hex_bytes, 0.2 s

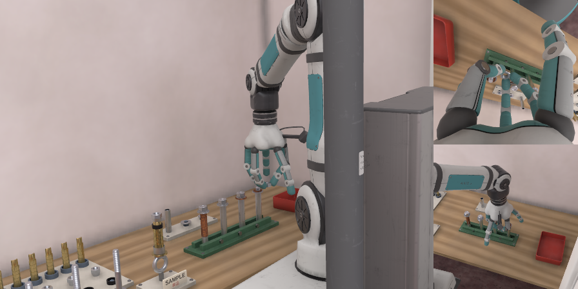R 106 381 1338, 0 100 1, -97 0 -24, 15, tips 0 -15 145, 90 -29 145, 9 12 146, -10 14 146, -90 -30 145. Camera 1337, -1 20 98, 100 5 0

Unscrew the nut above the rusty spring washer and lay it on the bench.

8AD7DB8067FE802D16FF6800800800800800800800800800800800800800800800
